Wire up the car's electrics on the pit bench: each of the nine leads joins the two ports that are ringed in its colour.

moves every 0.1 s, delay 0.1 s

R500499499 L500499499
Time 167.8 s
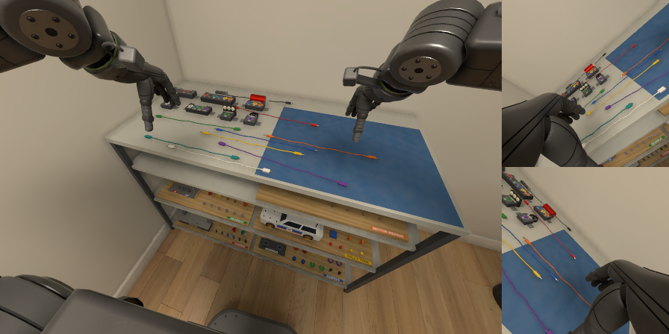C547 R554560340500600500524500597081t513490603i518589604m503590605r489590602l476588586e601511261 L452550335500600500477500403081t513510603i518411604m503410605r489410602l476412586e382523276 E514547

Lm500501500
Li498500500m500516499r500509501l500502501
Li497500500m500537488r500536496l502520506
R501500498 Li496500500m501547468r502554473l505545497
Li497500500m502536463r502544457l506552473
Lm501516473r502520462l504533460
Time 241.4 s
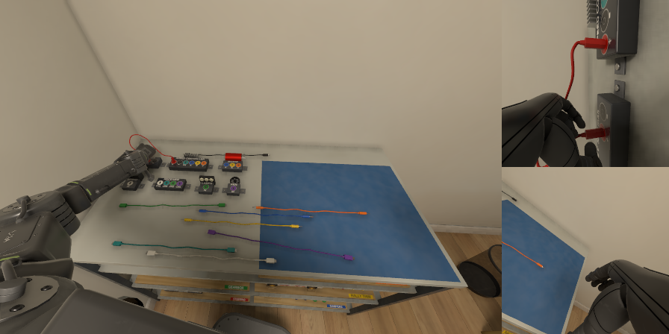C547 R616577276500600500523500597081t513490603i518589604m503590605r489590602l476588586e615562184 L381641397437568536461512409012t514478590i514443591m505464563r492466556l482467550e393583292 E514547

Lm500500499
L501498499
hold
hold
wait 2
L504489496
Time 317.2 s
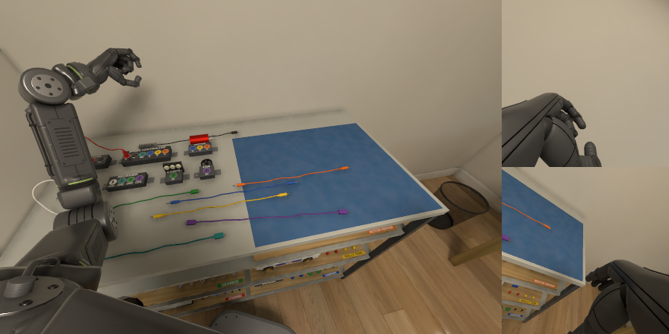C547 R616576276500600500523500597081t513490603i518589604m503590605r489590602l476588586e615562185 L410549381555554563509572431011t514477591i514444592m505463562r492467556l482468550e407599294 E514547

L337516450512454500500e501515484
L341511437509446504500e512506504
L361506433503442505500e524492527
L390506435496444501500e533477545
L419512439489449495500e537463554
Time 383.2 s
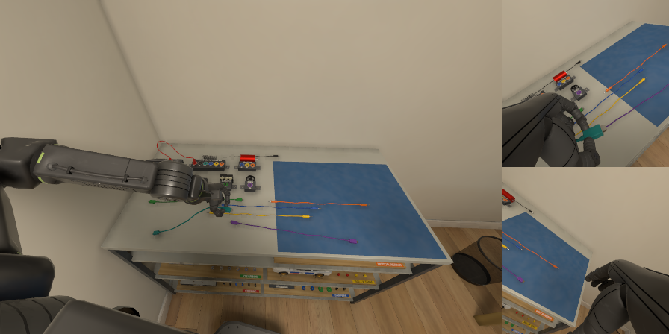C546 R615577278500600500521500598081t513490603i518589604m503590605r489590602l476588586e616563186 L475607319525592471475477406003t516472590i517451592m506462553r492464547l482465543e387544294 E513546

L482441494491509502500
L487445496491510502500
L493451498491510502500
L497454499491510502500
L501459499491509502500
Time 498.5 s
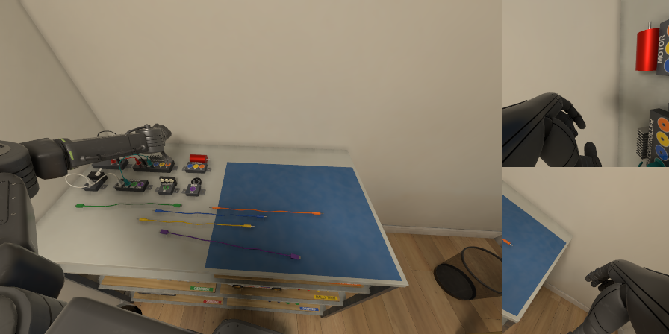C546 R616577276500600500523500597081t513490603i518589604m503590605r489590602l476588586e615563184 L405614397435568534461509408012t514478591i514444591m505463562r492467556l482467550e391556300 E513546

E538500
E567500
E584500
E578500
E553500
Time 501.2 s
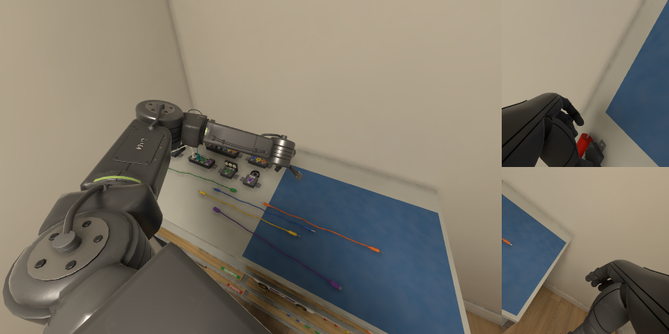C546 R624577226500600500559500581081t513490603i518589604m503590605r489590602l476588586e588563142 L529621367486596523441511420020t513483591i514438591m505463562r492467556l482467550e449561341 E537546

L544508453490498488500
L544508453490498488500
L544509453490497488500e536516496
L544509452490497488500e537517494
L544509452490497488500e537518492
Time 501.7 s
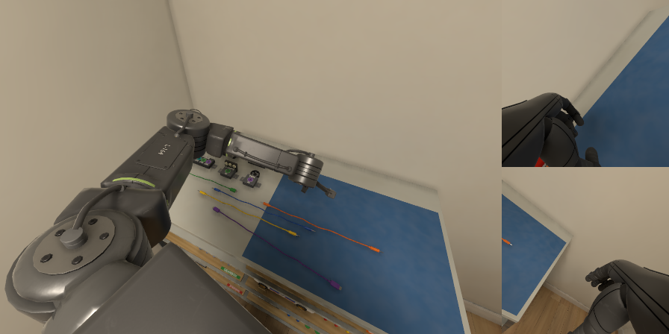C546 R624577225500600500559500581081t513490603i518589604m503590605r489590602l476588586e588563142 L549625346502600509446509416020t513483591i514438591m505463562r492467556l482467550e464567340 E537546

L544509452490498488500e536520490
L544509453490498488500e536521487
L544510453490498487500e536523484
L544510453490498487500e536522482
L544510452490497487500e536523479
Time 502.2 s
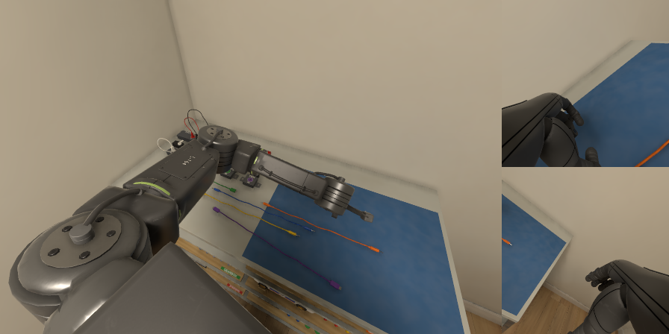C546 R624577226500600500559500581081t513490603i518589604m503590605r489590602l476588586e588563142 L571630324521597493450505413021t513483591i514438591m505463562r492467556l482467550e479576334 E537546

L544509452490497488500e536522476
L543511453491497488500e535523473
L538517459492498490500
L531524467493499491500
L520531479496499494500
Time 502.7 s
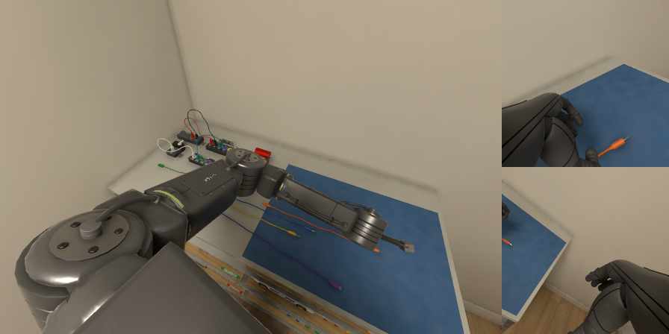C546 R624577226500600500559500581081t513490603i518589604m503590605r489590602l476588586e587563142 L588635306535592483454501411021t513483591i514438591m505463562r492467556l482467550e493586324 E537546

L510533489
L503524496
L499513499
hold
hold
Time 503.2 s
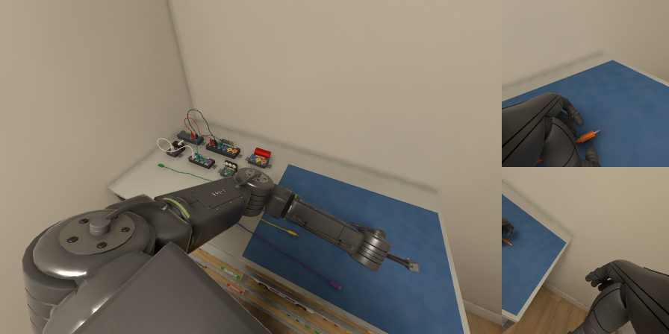C546 R624577226500600500559500581081t513490603i518589604m503590605r489590602l476588586e588563142 L592645302539590480455500411021t513483591i514438591m505463562r492467556l482467550e495591319 E537546

hold
hold
L499499500
hold
L498498500
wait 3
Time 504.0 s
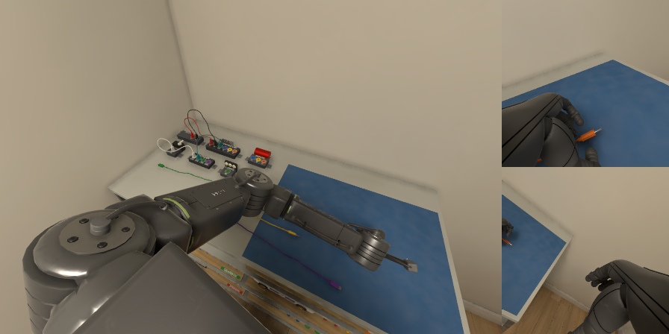C546 R624577226500600500559500581081t513490603i518589604m503590605r489590602l476588586e588563142 L592645302539590481455500411021t513483591i514438591m505463562r492467556l482467550e495591319 E537546

L501507508500498500500t501497500i500503500e503499499
L503516515500497500500t501495500i501505500
L505522518500496500500
L504523516499496500500i500504500
L502520510t500498500
L500516505t500500499i500503499r500500499
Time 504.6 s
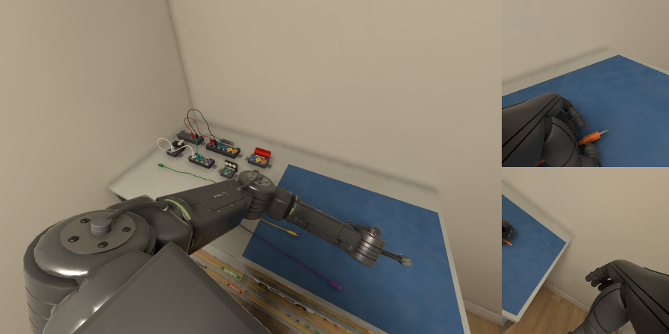C546 R624577226500600500559500581081t513490603i518589604m503590605r489590602l476588586e588563142 L594652308539590482459500409013t514478591i514443591m505463562r492467556l482467550e496593316 E537546

L499510501t501490496i502512495m500500498r500500498l500500499
L499505500t500500499i500501500m499500500r500500499l500500501
Lt500501501i499497502l500500501
Li499493503m500500501r500500501l500500501
Lt499504502
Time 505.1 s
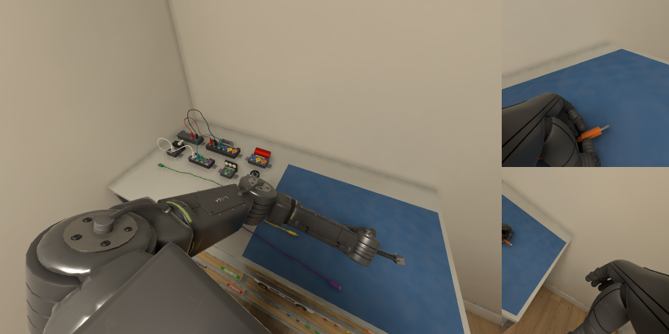C546 R624577226500600500559500581081t513490603i518589604m503590605r489590602l476588586e588563142 L594655309540590482459499409008t515475589i515447590m505463562r492467555l482467550e497595315 E537546

Li499496501
Lt500497501i500504501
Lt500497501i500504501
L499500500
Lt500497500i501505500
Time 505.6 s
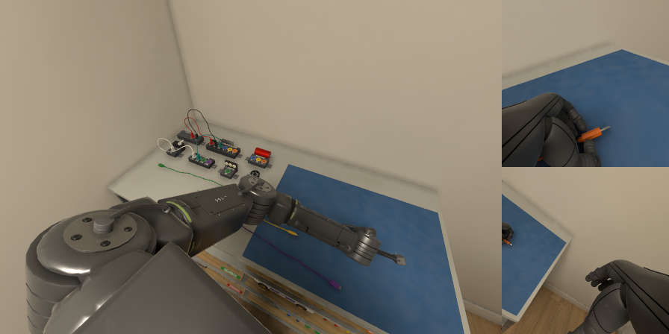C546 R624577226500600500559500581081t513490603i518589604m503590605r489590602l476588586e588563142 L594655309540590482459500409006t515474590i515449592m505463562r492467556l482467550e497594315 E537546

hold
Li500505500
Lt499498500i500505500
Lt500502500i500501500
L498500499t500499499i501502499m500500499r500499499l500500499
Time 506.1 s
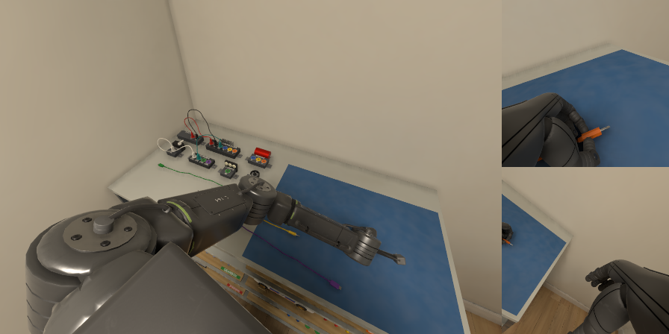C546 R624577226500600500559500581081t513490603i518589604m503590605r489590602l476588586e588563142 L594655309540590482459500409002t515473590i515453592m505463562r492467556l482467550e497594315 E537546

Lt500497498i501503498m500500497r500500497l500500498
Ll501500498
Lt500495498i500504498m500500497l501500498
Lt500497499i500503499m500500497r500500498l501500498
Lt500498500i500502500r500500498l500500498
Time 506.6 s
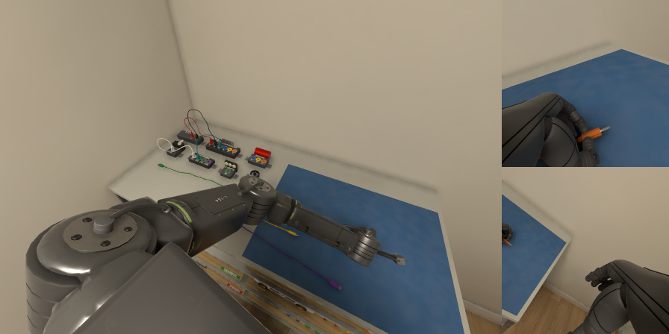C546 R624577226500600500559500581081t513490603i518589604m503590605r489590602l476588586e588563142 L594655309540590482459499409001t515472589i516454591m505463558r492467552l483467548e496595315 E537546

Lm500500498r500499498
Ll500499499
L499497500t500497499i500503499
L498486500t500494498i501506497l500499499
L497471500t501493497i502507496m500500499r499499499l500499498
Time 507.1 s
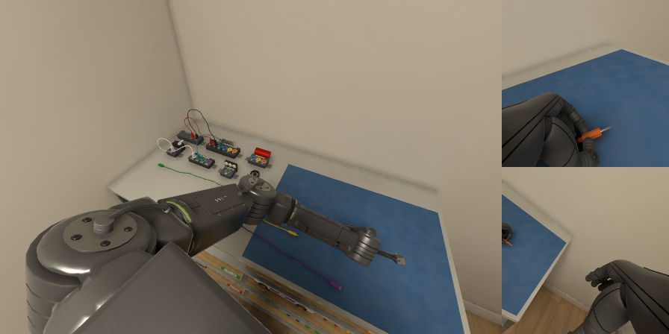C546 R624577226500600500559500581081t513490603i518589604m503590605r489590602l476588586e588563142 L594654309540590482459499409000t515472590i516454592m505463556r492466551l482466546e496594316 E537546

L492457501501502500500t501495498i501505497m500500498r500499498e493481519
L487449502501504500500t501493497i501506497m500500498e488476525
L481442503501507501500t501492496i500507496m500500498r500499498l500500498e484470529
L478438504501508501500t501490496i501508496m500499498e480469529
L475435505501509502500t501489495i502510494e479466528
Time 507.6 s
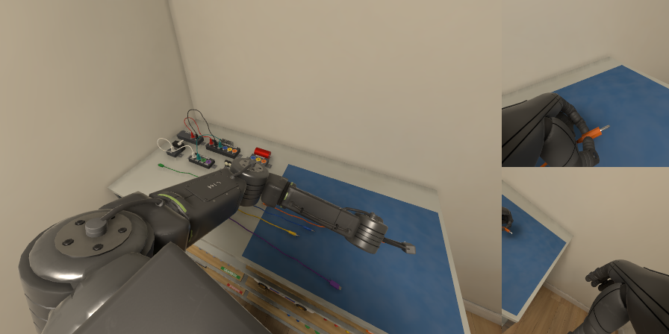C546 R624577226500600500559500581081t513490603i518589604m503590605r489590602l476588586e588563142 L589633310538590481454501411000t515471590i516455591m506463553r492464548l482465543e491584326 E537546

L474435505501510502500t501488494i502511493r500499499e478464526
L474435505501510502500t501488493i502512492e478463524
L474435504501510502500e478460522
L474434504501509502500i502512492e480449520
L474434504501509502500e477447518
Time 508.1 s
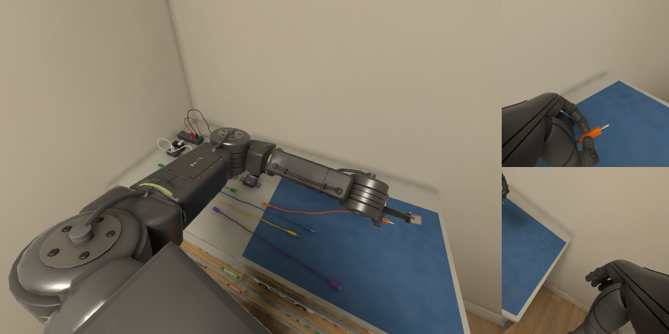C546 R624577226500600500559500581081t513490603i518589604m503590605r489590602l476588586e588563142 L578606312533592478442501418000t515471590i517455592m505462553r492463547l482465543e481568336 E537546

L474434505501509502500e477441514
Re500498500 L475436504501510502500e475446510
L478438503501510502500e478453506
L482443502501509501500e481463503
L488448501501509501500e487467500
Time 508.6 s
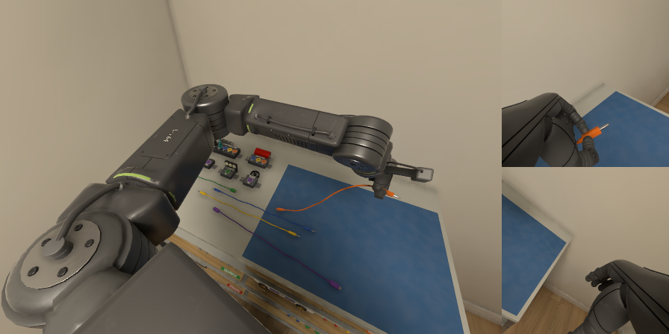C546 R624577226500600500559500581081t513490603i518589604m503590605r489590602l476588586e588563142 L569580313528593476432501427000t515471590i516455592m505462553r492463547l482465543e472547340 E537546

L494453501501509502500e492464497
L498457501501509502500t501490495i502510494l500499500e496468496
L500460502501509502500t501494497i502507496
L502467505501508501500t501495498i501506497
L505475509
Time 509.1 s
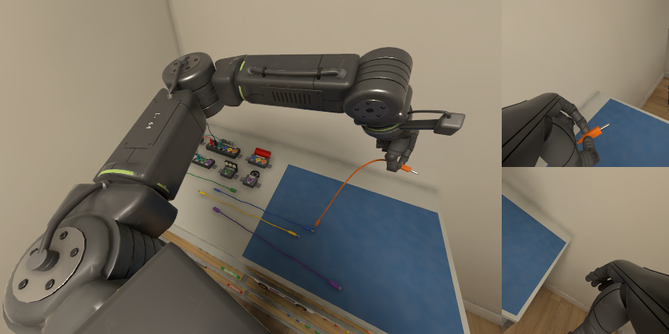C546 R624577226500600500559500581081t513490603i518589604m503590605r489590602l476588586e588563142 L568562314522594474423500436000t515471590i517455592m505462553r492463547l482465543e470535339 E537546

L509485514500503500500
L513492518
L515496522
L515499523
L515499523
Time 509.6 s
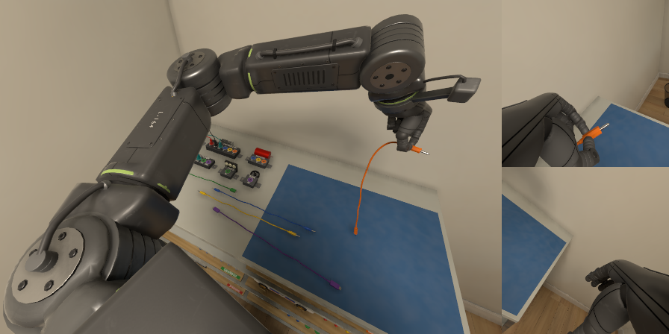C546 R624577226500600500559500581081t513490603i518589604m503590605r489590602l476588586e588563142 L574558322521594473421500438000t515471590i516455592m505462553r492463547l482464543e474535338 E537546

L515500523t501493497i502507496
L515499523t500494497
L515500523i501506496e514500496
L514502522t500493497i499507495
L512504520i499507496
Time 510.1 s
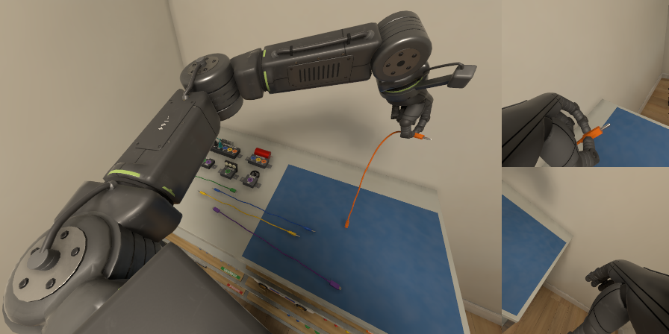C546 R624577225500600500559500581081t513490603i518589604m503590605r489590602l476588586e587563142 L581559332521594473421500438000t515471590i516455592m505462553r492463547l482464543e479536336 E537546

L508504513t501492496i501508495
Lt501494498i501506497
hold
L498499500
Li501506496
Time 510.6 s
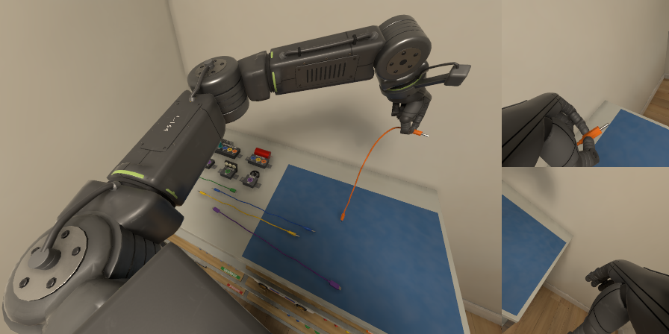C546 R624577225500600500559500581081t513490603i518589604m503590605r489590602l476588586e587563142 L583560335521594473422500438000t515471591i516455592m505462553r492463547l482464543e481537336 E537546

hold
hold
hold
hold
L497499499
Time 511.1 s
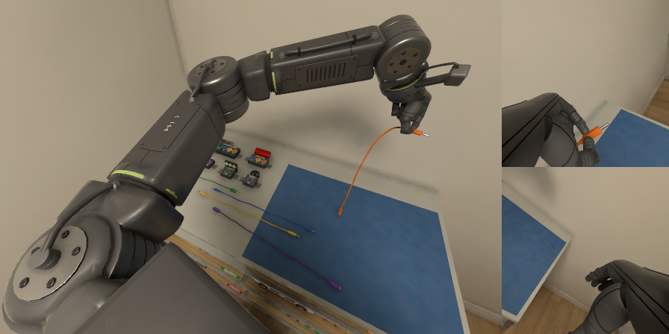C546 R624577225500600500559500581081t513490603i518589604m503590605r489590602l476588586e587563142 L583560335522594473422500438000t515471591i516455592m505462553r492463547l482464543e481537336 E537546

hold
hold
hold
hold
hold
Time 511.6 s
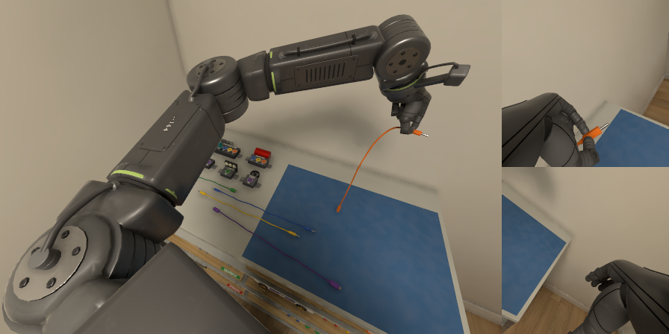C546 R624577225500600500559500581081t513490603i518589604m503590605r489590602l476588586e587563142 L583560335522594473422500438000t515471591i516455592m505462553r492463547l482464543e481537336 E537546

hold
hold
hold
L499511503502500501500
L499522506503499502500
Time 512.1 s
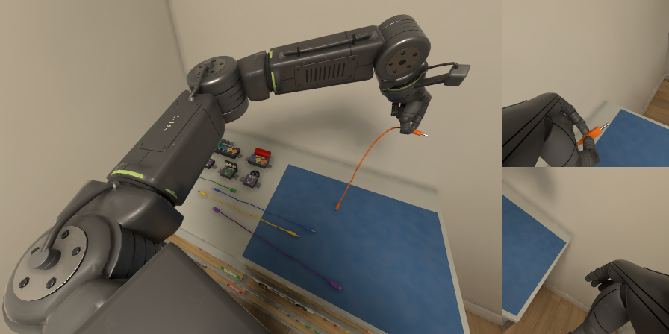C546 R624577225500600500559500581081t513490603i518589604m503590605r489590602l476588586e587563142 L583560335521594474422500438000t515471591i516455592m505462553r492463547l482464543e481537336 E537546

L496534508504499504500
L491539510505498504500
L482540516505498504500
L473537523505498504500e479513508
L465535532505499504500e471513509
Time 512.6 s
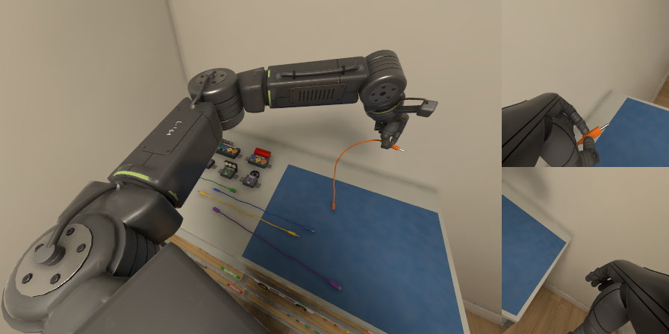C546 R624577226500600500559500581081t513490603i518589604m503590605r489590602l476588586e587563142 L579576341517597480423500436000t515471591i516455592m505462553r492463547l482464543e477543338 E537546

L459533537505499504500e468512509
Re501500501 L456532540505499504500e465513507
L455532541505498504500e466513506
L455532541505498504500e466513504
L455531541505498505500
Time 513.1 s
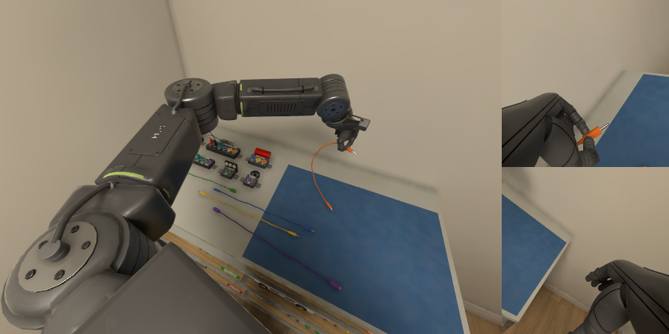C546 R624577225500600500559500581081t513490603i518589604m503590605r489590602l476588586e588563142 L561590358511599488424501435000t515471591i516455592m505462553r492463547l482464543e463549341 E537546

L456530539506498506500t501493496i502507495
L456530537509499508500t501494497i502507496
L458530534512499511500
L459529531515499514500t501492497i500508495
L460529529517499516500t501494497i499507496e491502500
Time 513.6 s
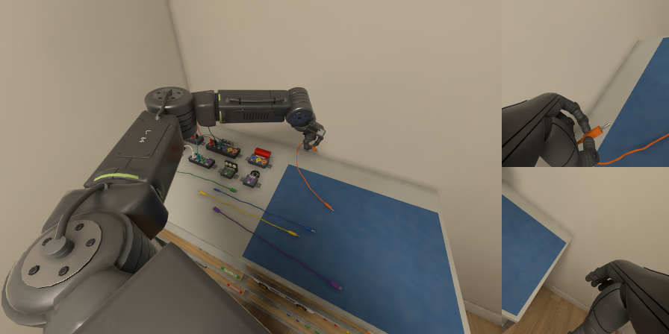C546 R624577225500600500559500581081t513490603i518589604m503590605r489590602l476588586e588563142 L541605376496600504426500433000t515471591i519455592m505462553r492463547l482464543e452553341 E537546

L461528529518499516500
L461528528518499516500t501492496i498508495
L461529528518499516500t501491495i500509494
L461529528518499516500t501489494i501510493
L461529529518499516500i501511492
